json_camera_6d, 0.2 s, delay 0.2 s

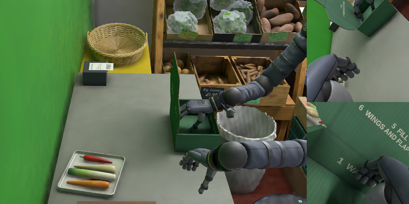R 126 96 1623, -48 76 44, -88 -38 -29, 51, tips 15 14 124, 21 81 126, 4 80 125, -13 81 122, -27 83 109. L 131 228 1206, -31 79 53, 22 61 -77, 73, tips 15 -3 124, 21 -91 125, 4 -91 126, -12 -92 122, -28 -92 108. Base. Camera 954, 5 -85 -52
{"right": {"position": [0.126, 0.096, 1.623], "rotation": [0.049, 0.526, -0.849, -0.878, -0.383, -0.288], "gripper": 0.051, "thumb": [0.015, 0.014, 0.124], "index": [0.021, 0.081, 0.126], "middle": [0.004, 0.080, 0.125], "ring": [-0.013, 0.081, 0.122], "little": [-0.027, 0.083, 0.109]}, "left": {"position": [0.131, 0.228, 1.206], "rotation": [0.926, 0.121, 0.359, 0.218, 0.605, -0.766], "gripper": 0.073, "thumb": [0.015, -0.003, 0.124], "index": [0.021, -0.091, 0.125], "middle": [0.004, -0.091, 0.126], "ring": [-0.012, -0.092, 0.122], "little": [-0.028, -0.092, 0.108]}, "base": [0.000, 0.000, 0.000]}

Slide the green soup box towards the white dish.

{"right": {"position": [0.081, 0.090, 1.632], "rotation": [0.049, 0.521, -0.852, -0.875, -0.389, -0.288], "gripper": 0.053, "thumb": [0.015, 0.013, 0.125], "index": [0.021, 0.080, 0.126], "middle": [0.004, 0.081, 0.125], "ring": [-0.013, 0.081, 0.122], "little": [-0.028, 0.083, 0.110]}, "left": {"position": [0.129, 0.229, 1.207], "rotation": [0.926, 0.120, 0.359, 0.219, 0.604, -0.767], "gripper": 0.074, "thumb": [0.014, -0.003, 0.125], "index": [0.021, -0.091, 0.126], "middle": [0.004, -0.091, 0.126], "ring": [-0.012, -0.091, 0.122], "little": [-0.028, -0.093, 0.108]}, "base": [0.000, 0.000, 0.000]}
